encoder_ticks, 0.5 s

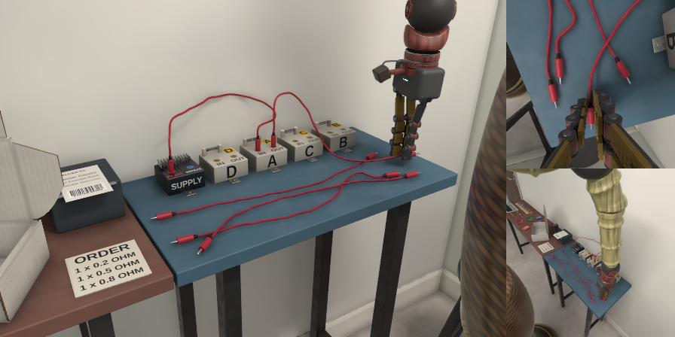R joints 35 49 29 90 8 10 72, 472 -299 796, 3 1 -100, 91 -42 3, 9. Torso joints 393. Camera 29 509 1179, 67 -59 -44, -66 -75 -1
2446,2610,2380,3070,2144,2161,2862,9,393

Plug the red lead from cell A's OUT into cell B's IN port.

2496,2353,2764,2879,2710,2207,2351,0,393
